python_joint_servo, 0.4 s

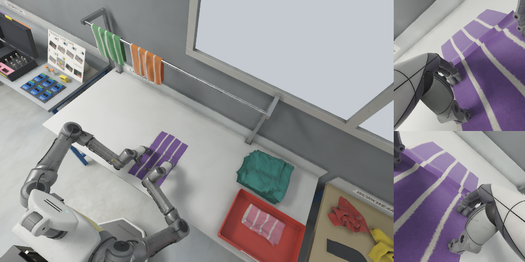R joints 37 30 -57 106 12 -83 69, 627 -86 16, 1 0 -100, 100 0 1, 61, tips 12 12 134, 25 89 135, 7 90 135, -12 89 131. L joints 68 45 -100 111 24 -66 106, 625 105 16, 1 0 -100, -100 0 -1, 63, tips 12 -11 134, 25 -90 136, 6 -90 135, -12 -90 131. Torso joints 732. Base. Camera 174 -432 1461, 50 19 -84, 50 -86 11
right.servo_j([0.650, 0.521, -1.000, 1.858, 0.217, -1.450, 1.207])
right.gripper.move(0.061)
right.move_thumb(0.012, 0.012, 0.134)
right.move_index(0.025, 0.089, 0.135)
right.move_middle(0.007, 0.090, 0.135)
right.move_ring(-0.012, 0.089, 0.131)
left.servo_j([1.192, 0.787, -1.739, 1.931, 0.415, -1.155, 1.846])
left.gripper.move(0.063)
left.move_thumb(0.012, -0.011, 0.134)
left.move_index(0.025, -0.090, 0.136)
left.move_middle(0.006, -0.090, 0.135)
left.move_ring(-0.012, -0.090, 0.131)
torso.move(0.732)
base.move(0.000, 0.000, 0.000)

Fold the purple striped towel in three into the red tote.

right.servo_j([0.646, 0.521, -1.003, 1.857, 0.209, -1.445, 1.210])
right.gripper.move(0.021)
right.move_thumb(0.015, 0.039, 0.130)
right.move_index(0.024, 0.074, 0.134)
right.move_middle(0.006, 0.080, 0.134)
right.move_ring(-0.012, 0.081, 0.131)
left.servo_j([1.187, 0.785, -1.740, 1.929, 0.409, -1.156, 1.850])
left.gripper.move(0.008)
left.move_thumb(0.016, -0.045, 0.128)
left.move_index(0.023, -0.067, 0.132)
left.move_middle(0.007, -0.075, 0.133)
left.move_ring(-0.012, -0.078, 0.131)
